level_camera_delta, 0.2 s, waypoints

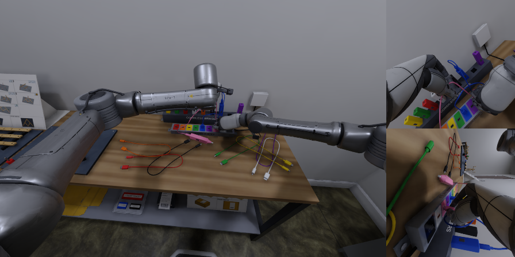R 141 506 579, -22 64 73, -97 -4 -25, 0, tips 20 55 127, 15 79 136, 7 49 68, -11 47 60. L 102 370 582, 5 98 17, -33 17 -93, 0, tips 19 -45 123, 20 -56 124, 7 -48 70, -11 -46 62. Base. Head 4 42. Camera 557, 0 67 74, 100 0 0

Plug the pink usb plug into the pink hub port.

R501507500499500499500t503529480i514436465m500499500r500500500 L498500501500500500500t501493498i501506496m500500500r500500500 B500500500 E500500
